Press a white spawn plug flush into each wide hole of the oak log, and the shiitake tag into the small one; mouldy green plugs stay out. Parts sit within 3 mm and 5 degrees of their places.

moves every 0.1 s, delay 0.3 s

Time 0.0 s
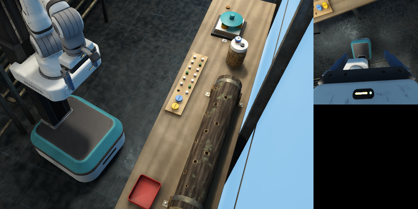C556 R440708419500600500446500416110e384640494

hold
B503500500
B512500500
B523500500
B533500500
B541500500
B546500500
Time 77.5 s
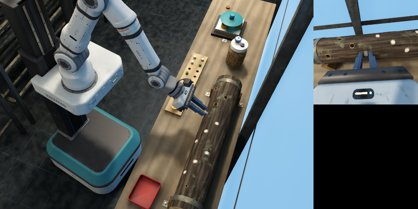C556 R549761418578555469463500407018e455651457

hold
hold
R501500500
R504503499
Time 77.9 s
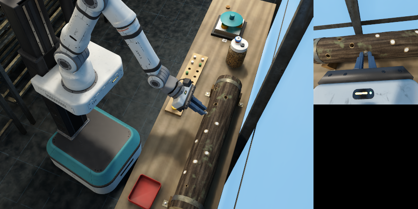C556 R549761418578555469463500407008e455651457

R508506497
R510507496
R512508495
R514509495
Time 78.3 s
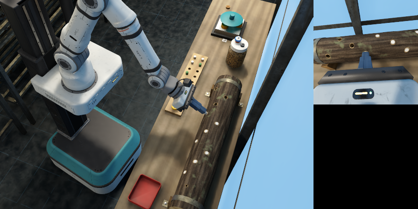C556 R549761418578555469463500407000e456651457

R515510494
R516511494
R517511493
hold
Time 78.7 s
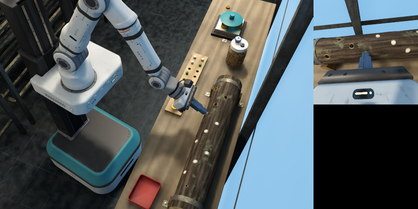C556 R550762418578555469463500407000e457652456

hold
R498498502
R485490511501500501500
R477486529504499503500
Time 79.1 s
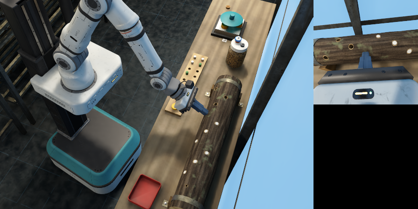C556 R551762417578555469463500407000e459653456

R478487545507497506526
R490497553509495510500
R498504555510495513500
R500506555511496514500
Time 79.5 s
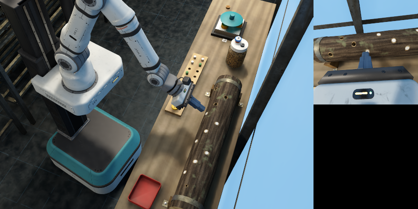C556 R546759422577557471463502407000e452649460

R501507554511497515500
R501507552510498516500
R501507551509499517500
R501507552508500517500
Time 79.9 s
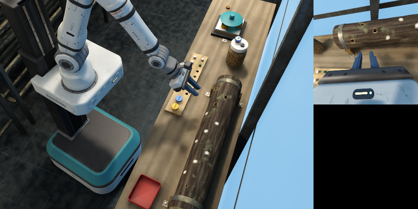C556 R544759444568572484468509406026e446645468

R501507551507500518500
R501508550505499518500
R500508550504499518500
R500510551503500519500
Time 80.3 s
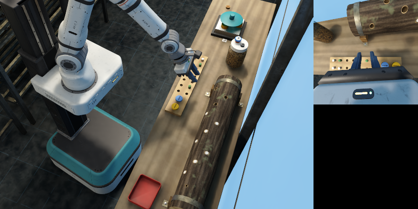C556 R545762465550587495467514407026e448646473

R501511551502500518500
R501515548501499516500
R500517542500499514500
R500519530499499512500
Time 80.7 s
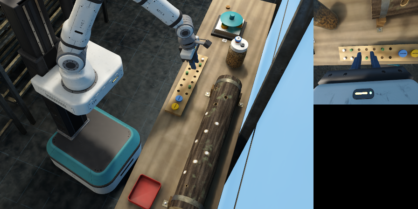C556 R545766485526597500464510407026e457650479

R500518518499499509500
R500512508500500505500
hold
R499500500
